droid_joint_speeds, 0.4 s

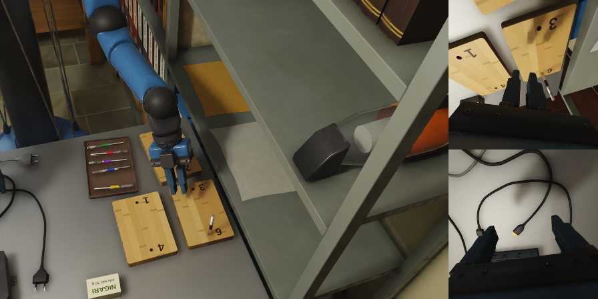R joints -6 21 85 0 -106 6, 558 -162 99, 0 0 -100, 0 100 0, 94. L joints 5 25 71 0 -67 -37, 697 276 91, 49 5 -87, 44 84 30, 16. Torso joints 733. Camera 1306 -16 1035, -55 36 -76, 42 90 12

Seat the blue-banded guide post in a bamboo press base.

[0.00, 0.00, 0.00, 0.00, 0.00, 0.00, 0.00, -0.27, -0.17, 0.32, -0.34, -0.49, -0.30, 0.83, 0.000]
